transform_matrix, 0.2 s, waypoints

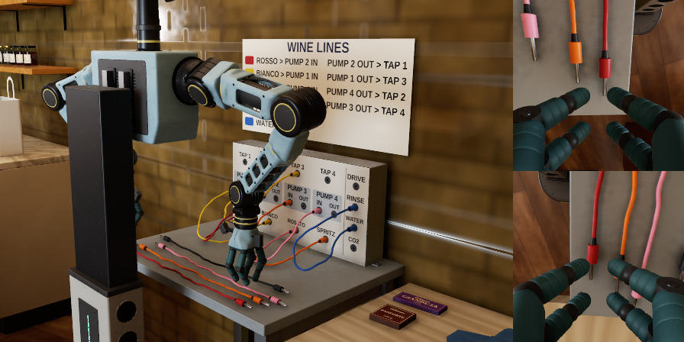R 124 -301 79, -1 0 -100, 100 8 -1, 15, tips 19 -15 131, 19 16 131, -19 16 131, -19 -16 131. L 129 290 81, 0 0 -100, -100 3 0, 15, tips 19 15 131, 19 -15 131, -19 -16 131, -19 16 131. Base. Camera -831 -1365 663, 67 72 -21, 73 -68 1
right matrix: -0.083 0.997 -0.009 0.124 0.997 0.083 -0.003 -0.301 -0.002 -0.009 -1.000 0.079; gripper: 0.015; thumb: 0.019 -0.015 0.131; index: 0.019 0.016 0.131; middle: -0.019 0.016 0.131; ring: -0.019 -0.016 0.131
left matrix: -0.029 -1.000 0.000 0.129 -1.000 0.029 0.000 0.290 0.000 0.000 -1.000 0.081; gripper: 0.015; thumb: 0.019 0.015 0.131; index: 0.019 -0.015 0.131; middle: -0.019 -0.016 0.131; ring: -0.019 0.016 0.131
base: 0.000 0.000 0.000

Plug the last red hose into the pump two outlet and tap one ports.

right matrix: -0.068 0.998 0.000 0.114 0.998 0.068 -0.001 -0.304 -0.001 0.000 -1.000 0.071; gripper: 0.016; thumb: 0.019 -0.016 0.131
left matrix: -0.005 -1.000 0.001 0.118 -1.000 0.005 -0.001 0.286 0.001 -0.001 -1.000 0.071; gripper: 0.014; index: 0.019 -0.015 0.132; middle: -0.019 -0.016 0.132; ring: -0.019 0.015 0.131
